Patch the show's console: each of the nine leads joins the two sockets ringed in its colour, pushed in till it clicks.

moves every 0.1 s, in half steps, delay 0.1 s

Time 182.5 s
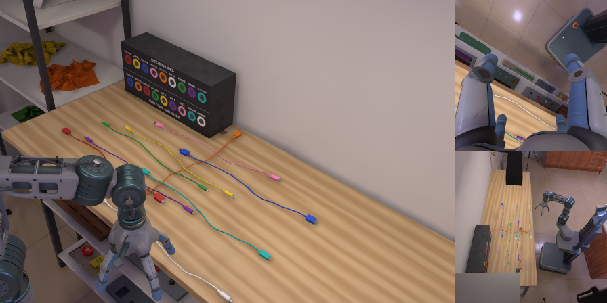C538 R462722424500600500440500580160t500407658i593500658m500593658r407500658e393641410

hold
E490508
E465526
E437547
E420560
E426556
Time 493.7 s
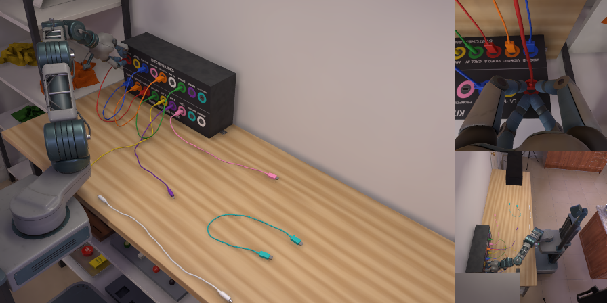C538 R408708669551564557479445581013t500477657i523500657m500508651r490500651e381659566

R513502510502500501500t500529483i457501469m500474479r527500479
R513502510503500502500t500530482i456501466m500473477r528500477
R513504510i456501466
Ri456501466
hold
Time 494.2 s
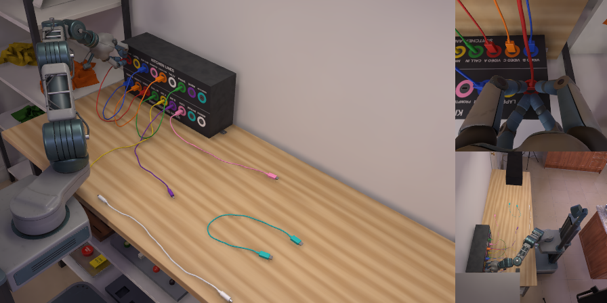C538 R409708669551565556479446581011t500477656i523500656m500507650r491500651e381660567

R511502509504500498500
R507502507513500489500
R503504502523498481500
R503504499528498477500
R502500501531498477500e496516491
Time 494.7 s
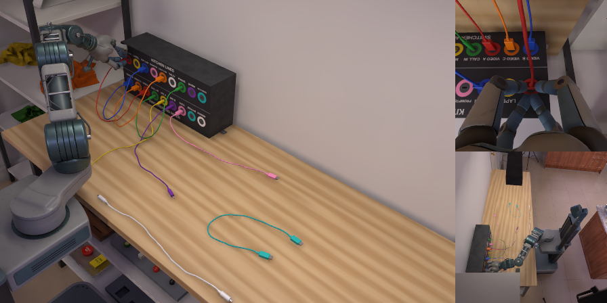C538 R408708669555557561475441577011t500477656i523500656m500507650r491500651e381659565

R503500502531500477500
R503500502528500477500
R506500509
R514498516505500496500
R519496519
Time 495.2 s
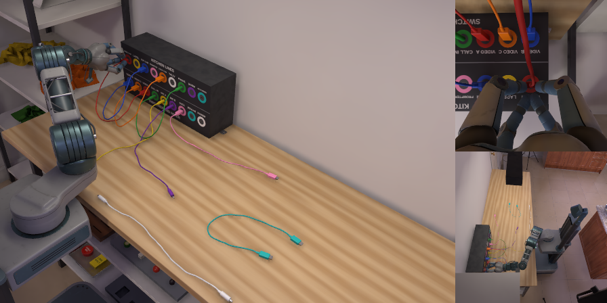C538 R408708669563533571463433564011t500477656i523500656m500507650r491500651e378663564

R521498520t500530482i456500468
R522500521503500499500
R523500524
hold
R514504516
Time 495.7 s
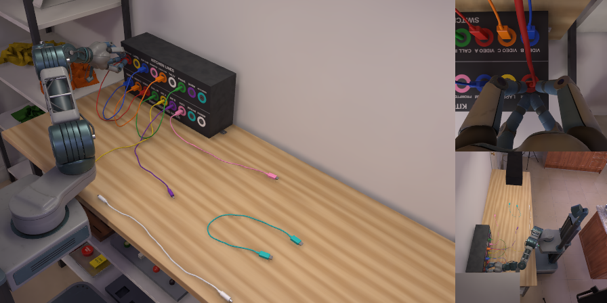C538 R409708670563534570464433565010t500478655i523500657m500507650r491500651e379664565

hold
hold
R508502510
R504500505
R500500500500500500500
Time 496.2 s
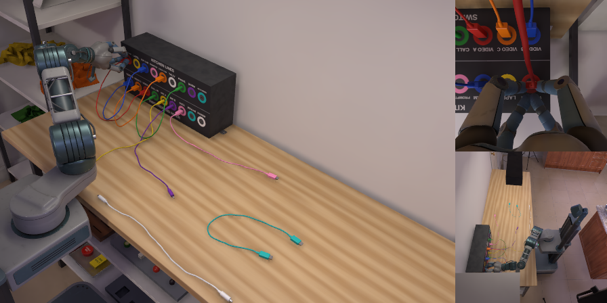C538 R410708670562534571463433564010t500478655i524500657m500507650r491500651e379664565

R499500497
R498500496
R496498495
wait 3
R498500496t500515492i474500486m500486490r515500490
R498500499t500500499i500500499m500500501r501500500
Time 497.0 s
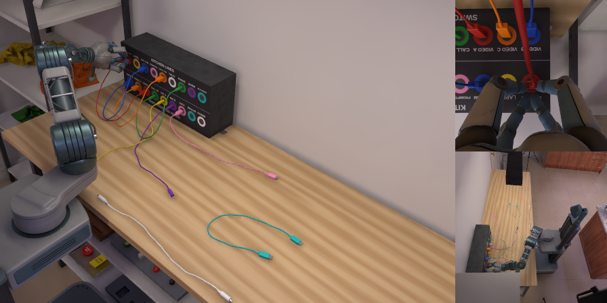C538 R410708670562533571463433564010t500478655i524500657m500507650r491500651e379663564

R500500500t500498500i502500500m500502500r498500500
R501500503t500497500i504500500m500503500r497500500
Rt500494500i505500499m500511501r490500501
Rt500492501i506500500m500515504r487500504
Rt500491502i504500500m500515505r486500504
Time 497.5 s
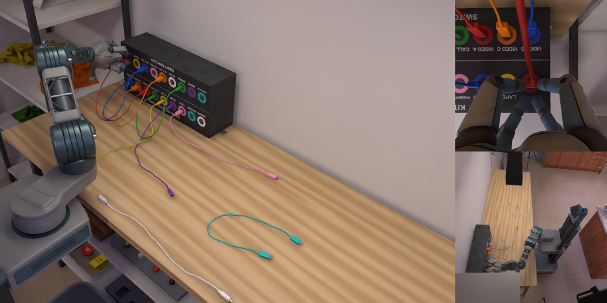C538 R410708670562534571463433564021t500473656i529500657m500513651r485500652e379663564

Rt500498501i501500500m500511504r490500503
Rm500508503r492500503
Rm500508502r493500502
Rm500509503r492500503
Rm500509503r492500503
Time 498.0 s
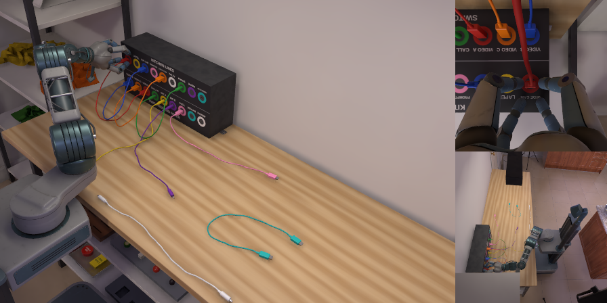C538 R409708670562534571463433564041t500468657i532500657m500527656r472500656e379663564

Rr492500503
R504494498m500508502
R498490492499502502500m500508502r492500502
R492488483494502506500m500507502
R485488479487500511500m500502501r498500500
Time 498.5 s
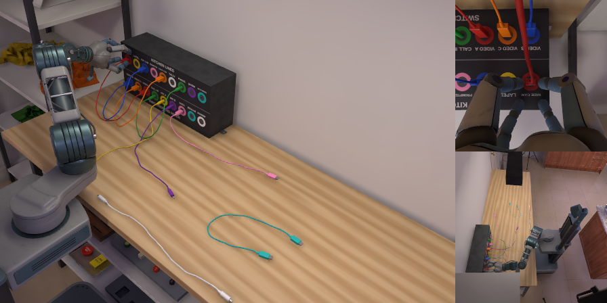C538 R408707669562535570464433565048t500468657i532500657m500535658r465500659e379662563

R481486477481500516500m500497499r503500499
R481488474476502520500m500495499r505500499
R481490465474506524500
R482492456474510524500m500498499r502500499
R484496446475516525500t500505499i492500498m500491497r509500497
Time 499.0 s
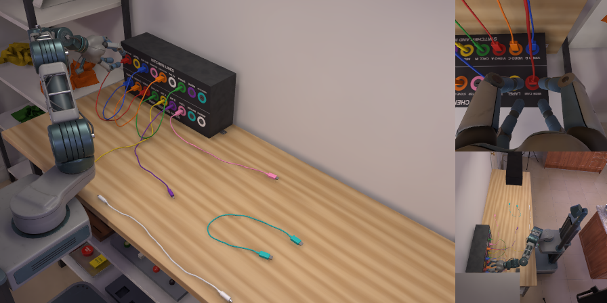C538 R403704661556557560477442578046t500468657i532500657m500533658r468500658e379655559

R488500436478522521500t500502501i498500501m500497500r503500500
R492502429481526519500t500506498i490500497m500488496r512500496
R494504426484530518500t500499501i502500501m500502501r498500501
R498506423486532519500t500500501i502500501m500502501r498500501
R498506423486532519500t500498501i503500502m500504502r496500502
